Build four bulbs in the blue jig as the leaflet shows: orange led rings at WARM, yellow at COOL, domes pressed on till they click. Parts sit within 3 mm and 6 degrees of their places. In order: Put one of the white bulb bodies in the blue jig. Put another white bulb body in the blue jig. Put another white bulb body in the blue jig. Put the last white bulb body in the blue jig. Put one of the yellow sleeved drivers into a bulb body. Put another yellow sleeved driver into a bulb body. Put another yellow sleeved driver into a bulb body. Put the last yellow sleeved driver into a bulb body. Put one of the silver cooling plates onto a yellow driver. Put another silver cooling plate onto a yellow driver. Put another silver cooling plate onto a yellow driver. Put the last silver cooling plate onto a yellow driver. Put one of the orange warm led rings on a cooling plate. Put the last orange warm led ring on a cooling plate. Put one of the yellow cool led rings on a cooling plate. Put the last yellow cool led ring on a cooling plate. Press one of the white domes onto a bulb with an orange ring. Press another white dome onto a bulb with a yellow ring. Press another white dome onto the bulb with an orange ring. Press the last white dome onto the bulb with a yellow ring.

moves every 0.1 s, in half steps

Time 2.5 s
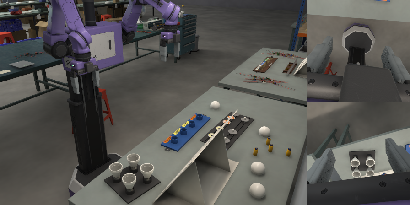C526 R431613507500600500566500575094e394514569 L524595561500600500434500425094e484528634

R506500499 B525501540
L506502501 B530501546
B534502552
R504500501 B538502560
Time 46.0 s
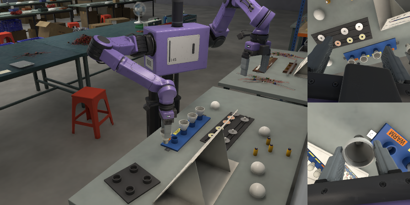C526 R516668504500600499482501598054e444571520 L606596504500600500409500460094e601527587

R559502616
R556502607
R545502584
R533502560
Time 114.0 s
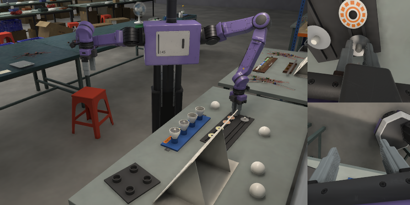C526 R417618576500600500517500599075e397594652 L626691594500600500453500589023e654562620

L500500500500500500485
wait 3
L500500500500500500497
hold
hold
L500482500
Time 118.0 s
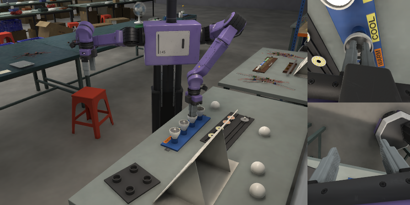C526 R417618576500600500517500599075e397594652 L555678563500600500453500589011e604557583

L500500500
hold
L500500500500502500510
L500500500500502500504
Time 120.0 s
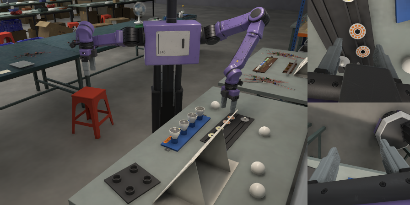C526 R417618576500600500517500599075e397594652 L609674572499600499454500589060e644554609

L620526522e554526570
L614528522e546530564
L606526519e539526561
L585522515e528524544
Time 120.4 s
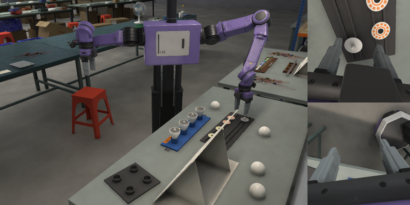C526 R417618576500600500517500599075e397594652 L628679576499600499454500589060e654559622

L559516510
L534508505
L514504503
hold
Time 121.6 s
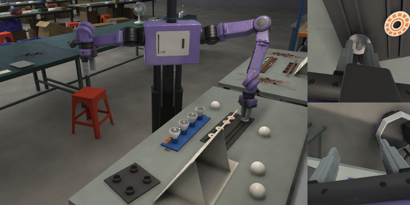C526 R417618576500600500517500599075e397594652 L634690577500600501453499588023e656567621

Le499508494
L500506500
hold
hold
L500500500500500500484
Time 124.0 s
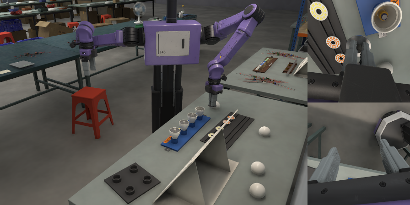C526 R417618576500600500517500599075e397594652 L582669580501600500454501589011e631549600

L409482519e436488463
L434488514e454492475
L466494508e476498487
hold
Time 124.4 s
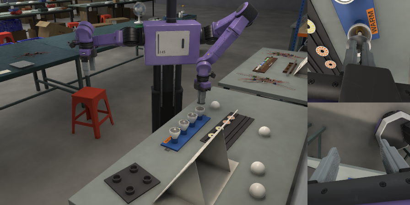C526 R416618576500600500517500599075e397594652 L569666583501600500454500589011e621547594

hold
hold
hold
L498516498
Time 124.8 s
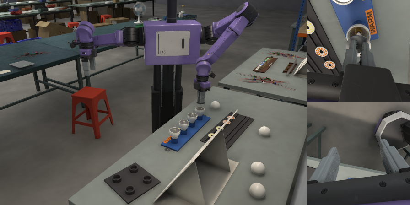C526 R417618576500600500517500599075e397594652 L569666583500600500454500589011e621547594

L498534498
L498546498
L500546498
L500540498
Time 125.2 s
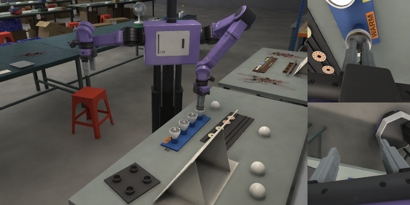C526 R417618576500600500517500599075e397594652 L568673583500600500454500589011e618551590

L500530502
L500518502
Le503510496
hold
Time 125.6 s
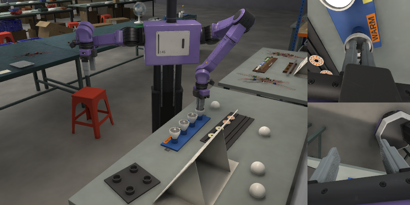C526 R417618576500600500517500599075e397594652 L569677583500600500454500589011e617554588

hold
hold
L500500500500500500510
L500500500500500500504
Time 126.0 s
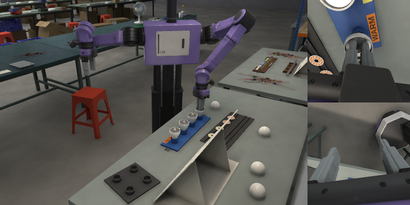C526 R417618576500600500517500599075e397594652 L569677583500600500454500589016e617554588

hold
hold
hold
hold
L500490500
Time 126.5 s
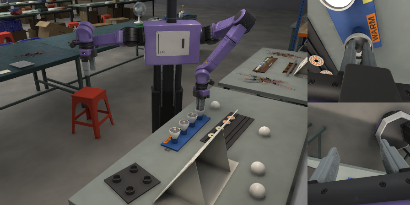C526 R417618576500600500517500599075e397594652 L569677583500600500454500589015e617554588

L500476500
L504460499500496500500
L511450498500490500500
L528452493500484500500
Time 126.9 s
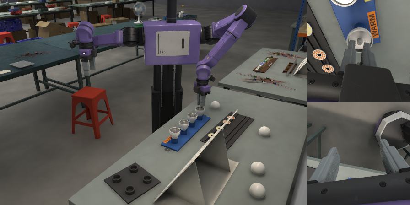C526 R416618576500600500517500599075e397594652 L570670582500600500451500587015e619550591

L547466487500480500500e548478544
L569490479500476500500e559498540
L589512473502474498500e562514537
L602532469502470498540e559524530
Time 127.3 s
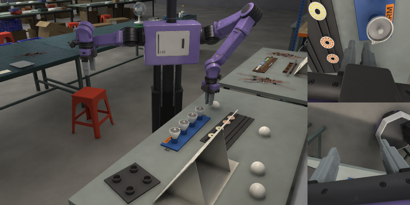C526 R417618576500600500517500599075e397594652 L582669578500600500438500579015e629548599

L604544469500470498540e552530525
L600550471500472500540e547534519
L591552471498474500515e538538514
L578546475500478500500e527534507
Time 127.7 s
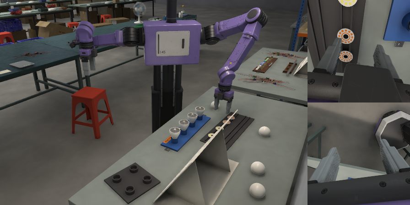C526 R417618576500600500517500599075e397594652 L600678573500600500425499567063e638554603

L558536483500484498500e521526506
L535522489498490498500
L515510495
hold
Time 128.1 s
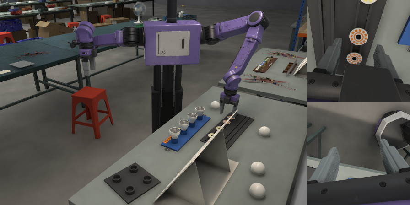C526 R417618576500600500517500599075e397594652 L606682571500600500422500562063e641558603

L500498500500500500500
hold
hold
hold
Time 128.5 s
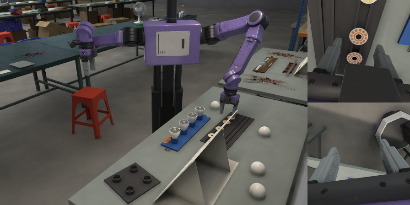C526 R417618576500600500517500599075e397594652 L606682571500600500422500562063e641558604

L500518498500500500490
L500536498
L500552500
L500556500
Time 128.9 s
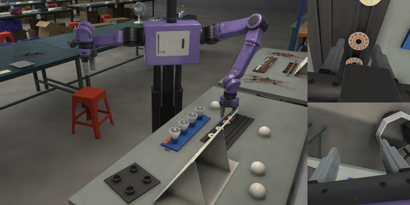C526 R417618576500600500517500599075e397594652 L606688570500600500422500562053e640561600

L500548500
L500534500e498526487
L500516500
hold
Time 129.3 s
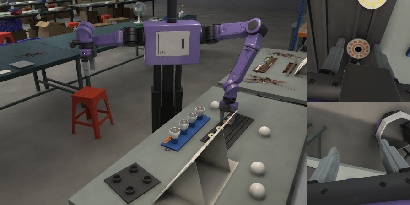C526 R417618576500600500517500599075e397594652 L606694570500600500422500562053e639566597

hold
hold
L500500500500502500484
hold
hold
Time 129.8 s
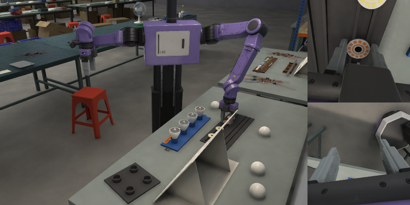C526 R417618576500600500517500599075e397594652 L606694570500600500422500563042e639566597

hold
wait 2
L500480500
L496460497
L480438488
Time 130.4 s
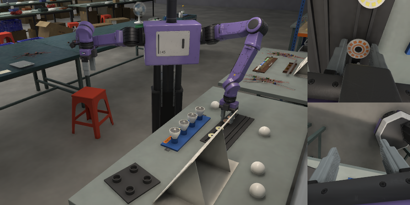C526 R417618576500600500517500599075e397594652 L606691570500600500422500563042e639564598

L460428476
L433428458e469462490
L413436444e456474475
L399450435e443486460
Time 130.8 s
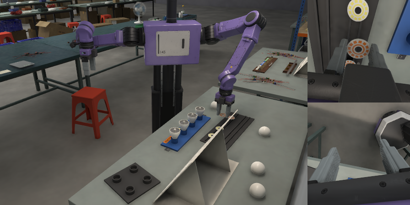C526 R417618577500600500517500599075e397594652 L596678564500600500422500563042e634557597

L393460432e432496452
L389468431500502502500e428502451
L389472431e424510452
L389476431e423516456
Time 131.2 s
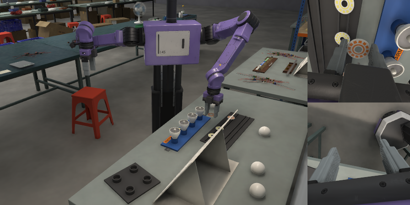C526 R417618576500600500517500599075e397594652 L576672552500600500423500563042e621557589

L390478429e421522458
L390480427e418526461
L388480427e415530465
L388478429e412534470
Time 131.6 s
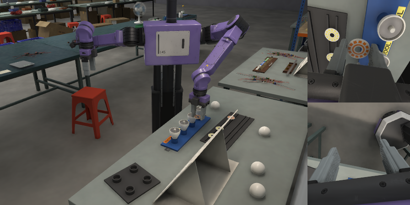C526 R417618576500600500517500599075e397594652 L558668540500600501423500563042e606561581

L389474433e411534476
L392474440e410536482
L396476447e412538489
L415484457e425536496
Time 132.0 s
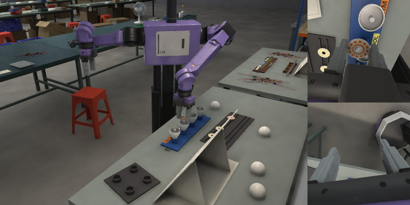C526 R417618576500600500517500599075e397594652 L535663528500600501423499563042e589568578

L441488468e445530497
L471494482
L489498492
hold
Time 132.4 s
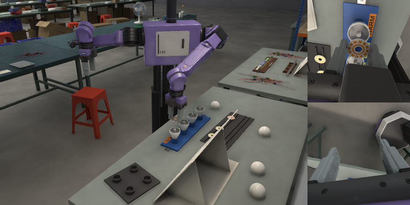C526 R416618576500600500517500599075e397594652 L527662524500600500423500563042e582572578

hold
hold
L500512500
L500528500
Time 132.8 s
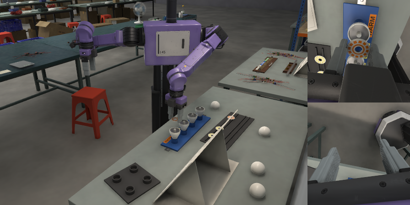C526 R417618576500600500517500599075e397594652 L527662524500600500423500563042e582572578

L500548500
L500558498498500500500
L500554498
L500542498
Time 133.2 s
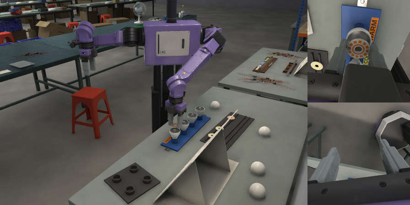C526 R417618576500600500517500599075e397594652 L527671524500600500423500563042e580578577

L500530500
L500522502
L500514502
L500506500
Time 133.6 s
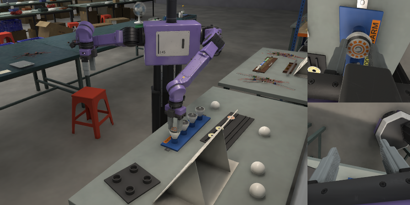C526 R417618576500600500517500599075e397594652 L527676524500600499423500563042e578581577

hold
hold
L502500500500500500510
L502500500500500500507
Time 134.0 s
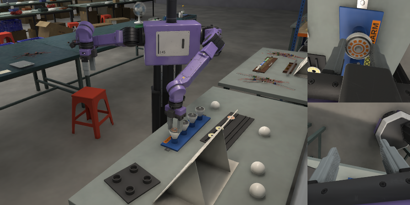C526 R417618576500600500517500599075e397594652 L527677524500600499423500563052e578581577

hold
L500500500
L500498500
L500484500
L504466503
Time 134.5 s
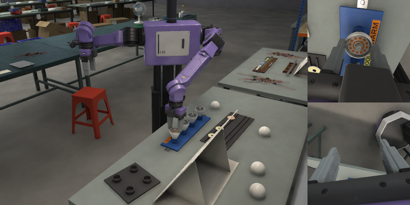C526 R417618576500600500517500599075e397594652 L527675524500600499423500563049e579581577

L515454509
L533452521e545446501
L558460536e567438503
L584472551e588436509
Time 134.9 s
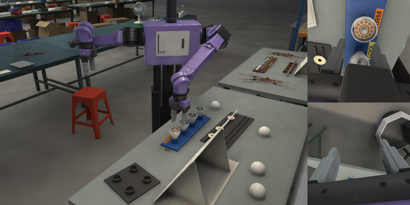C526 R416618576500600500517500599075e397594652 L532668527500600499423501563049e586571577

L600486562
L607496568502500498513
L607504570
L607510570e586462531
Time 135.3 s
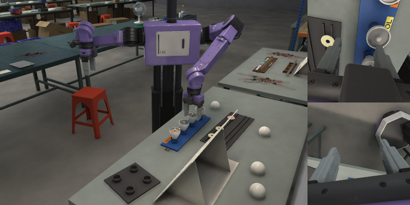C526 R417618576500600500517500599075e397594652 L553666539500600499423501563062e602560581

L607514570e587472533
L607516570
L608516570
L606518572
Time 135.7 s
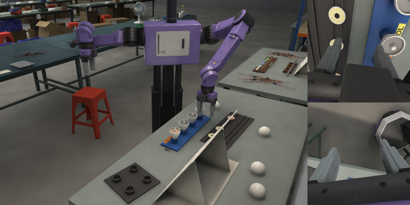C526 R417618576500600500517500599075e397594652 L572669552500600499423501563062e617555587

L601518575e574486547
L599520577
L599524577
L599528575e567500554
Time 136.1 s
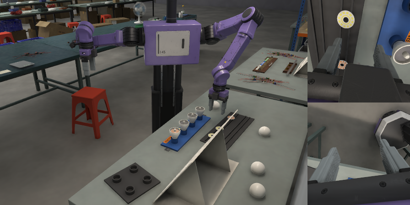C526 R417618576500600500517500599075e397594652 L590673565500600499423501563062e630552596

L599530575502498500500e566506558
L598532572e565510562
L594530570e559510563
L587528564e552512559
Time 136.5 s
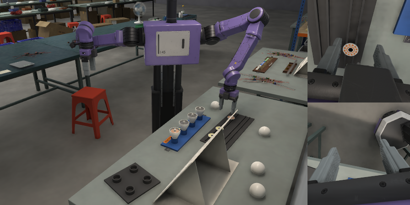C526 R417618576500600500517500599075e397594652 L608678578499600500422500563062e643554608

L570522550e537510548
L550516534500498498500e524506533
L527510518e511504516
L511504508e503502505
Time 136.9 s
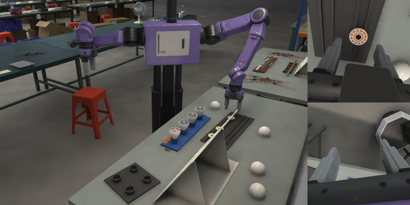C526 R417618576500600500517500599075e397594652 L616681584500600500422500562062e649555615

hold
hold
hold
L502518500500500498490
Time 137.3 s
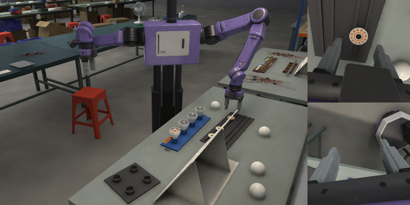C526 R417618576500600500517500599075e397594652 L616681584500600500422500562062e649555615

L500536498
L500554500
L500556498e503546474
L502548500
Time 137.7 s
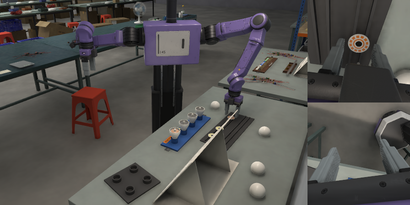C526 R417618576500600500517500599075e397594652 L616691583501600500422500562052e648561610

L502534500
L500518500
hold
L500500500
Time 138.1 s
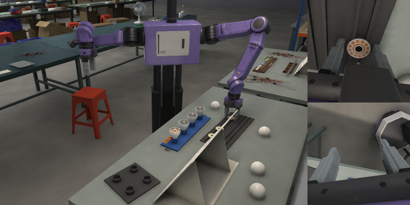C526 R417618576500600500517500599075e397594652 L616694584501600500422500562052e648565608

hold
hold
L500500500500500500484
hold
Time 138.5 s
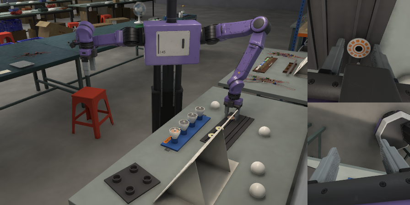C526 R417618576500600500517500599075e397594652 L617694584501600500422501562052e648565608

hold
hold
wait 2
L500482500
L498460500
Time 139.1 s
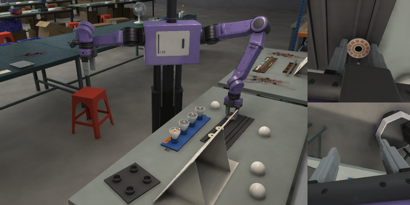C526 R417618576500600500517500599075e397594652 L616693584501600500422501562041e648565608

L486434497500502500500
L468420496500504500500e489440524
L441418490e478444508
L417428488502504500500
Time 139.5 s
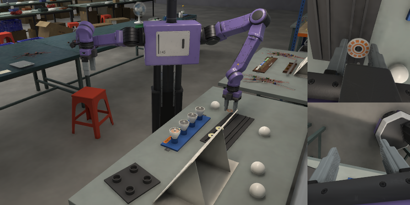C526 R417618576500600500517500599075e397594652 L612680583501600499423501563041e647555612

L396444481
L385456482
L378462486500502502500e433476446
L379460494e434478454
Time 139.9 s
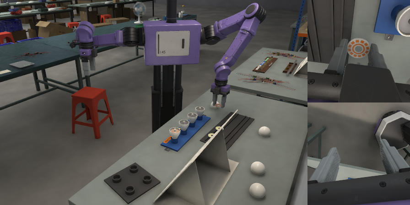C526 R417618576500600500517500599075e397594652 L592671580501600500424501564041e635548603

L384460510499502504500
L395460518
L417466518
L442476513
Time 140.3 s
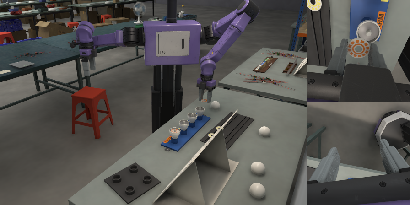C526 R417618576500600500517500599075e397594652 L573664582500600500424500565041e623543598

L468486508
hold
hold
hold
